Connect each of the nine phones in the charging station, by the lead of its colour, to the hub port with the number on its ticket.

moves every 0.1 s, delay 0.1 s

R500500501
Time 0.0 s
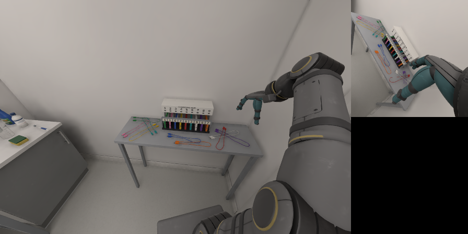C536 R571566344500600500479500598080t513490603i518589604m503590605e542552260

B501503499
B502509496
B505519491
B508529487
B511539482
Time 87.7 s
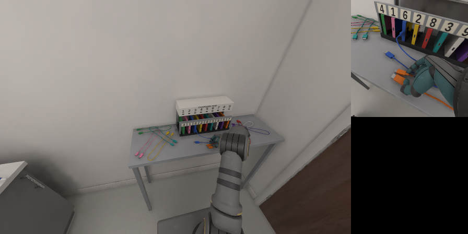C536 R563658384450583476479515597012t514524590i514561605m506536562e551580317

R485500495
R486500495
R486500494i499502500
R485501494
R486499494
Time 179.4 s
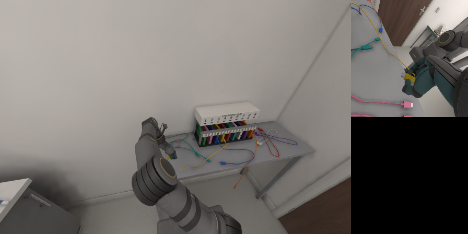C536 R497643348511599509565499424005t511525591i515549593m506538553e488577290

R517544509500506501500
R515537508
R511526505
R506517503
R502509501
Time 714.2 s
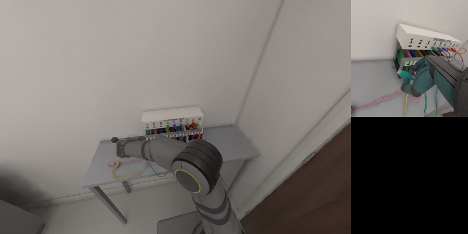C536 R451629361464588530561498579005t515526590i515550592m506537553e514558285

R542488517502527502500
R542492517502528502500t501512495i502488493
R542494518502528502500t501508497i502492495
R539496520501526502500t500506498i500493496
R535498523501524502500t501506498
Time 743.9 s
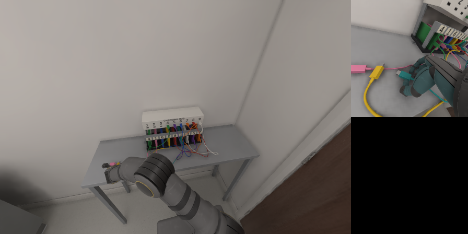C536 R428670351465591521552501585013t514521591i515558591m505536562e487579291

hold
R501501500
R501500500
hold
hold
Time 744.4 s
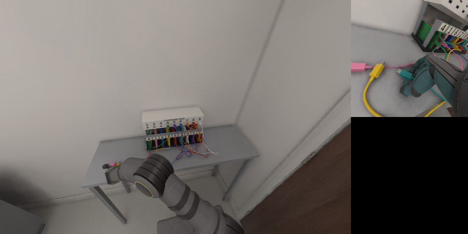C536 R428671351465591521552500586013t514521591i515558591m505536562e487579291

Rt500505500i500495500
R502499500
hold
Ri500495500
Ri500495500
Ri500497500
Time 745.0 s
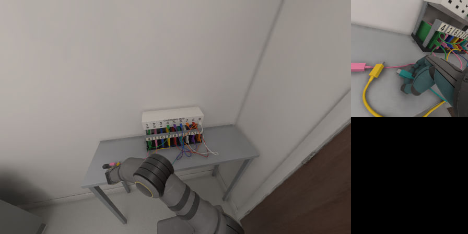C536 R428671351465591521552500586006t514526591i515552592m505536562e487579291

R501497500t500501498i500497498m500500499
R501493500t501506496i501494496m501500497
R501487500t501509495i502491494
R501482500m500500497
R501480500t501510496i502490495m500500497
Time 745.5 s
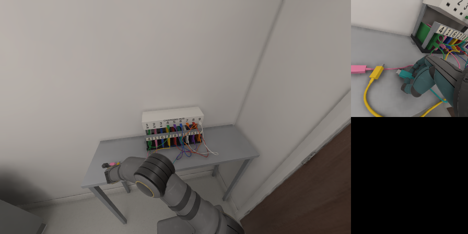C536 R428668351465591521552501586004t514526589i515551591m506536559e489577291

R501481500i502490496
R501487500m500500497
hold
hold
Rm500500498
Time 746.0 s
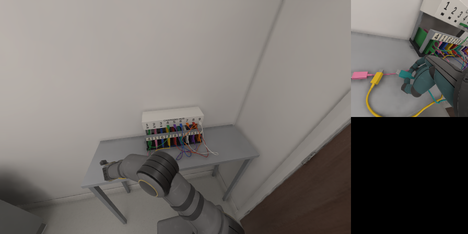C536 R428663351465591521552501586004t514527590i516550592m505536555e490574290

hold
R501499501t502511495i501489494m500501498
R504494501501502500500t502512494i502488493
R507487502501504500500t502514493i502487492m500501499
R513474503501508500500i502486492m500501499
R518464504501512501500
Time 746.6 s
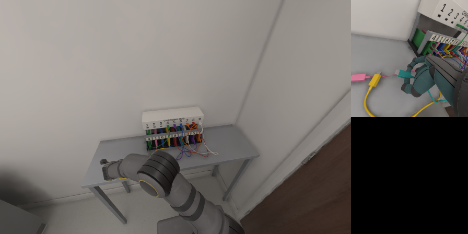C536 R430659351466591523555500583004t514527590i519550592m505538553e492572289

R524458506502515501500
R529457508502517501500
R534459511503519501500
R537462513503520501500
R539465514503520501500
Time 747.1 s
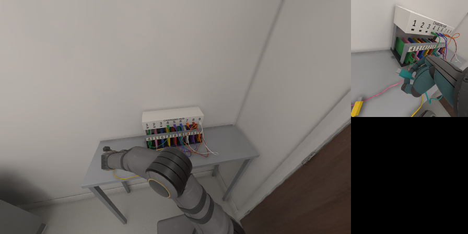C536 R443641355471589535575498566004t514527590i515549592m505538553e499565286

R540468515502520501500
R542472516502520501500
R543476519502520501500
R544482522503520501500
R545487526503520501500
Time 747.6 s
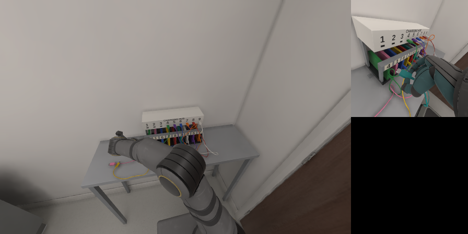C536 R461629363482588545591498541004t514527590i515549592m505538553e505561286

R544492528503519501500
R541495530502517501500
R533499531502515501500
R524502533502512501500
R515505534502509501500e494514523
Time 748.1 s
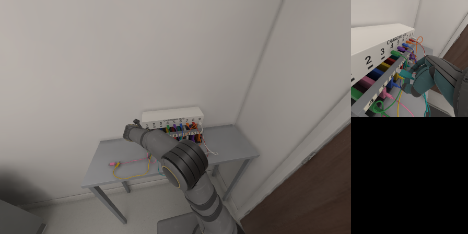C536 R477627376493586551599499516004t514527590i515549592m505538553e506563291

R509506533501506501500
R505505526
R503503518501502500500t503514493
R502501509
R501500504
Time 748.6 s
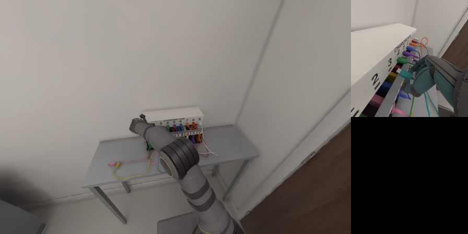C536 R480629387495585553599499510004t515526590i515549591m505538553e503569298

hold
hold
hold
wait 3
R501500502498498500500
R501500503496497499500
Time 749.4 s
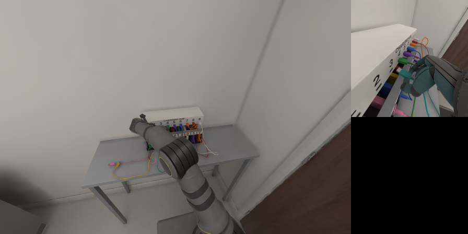C536 R480629387495585553599499511004t516526590i515549591m505538553e503569299

R501499504494495499500
R500499505493494499500
R500499505492494499500
R500500505492494498500
R501500504493494498500
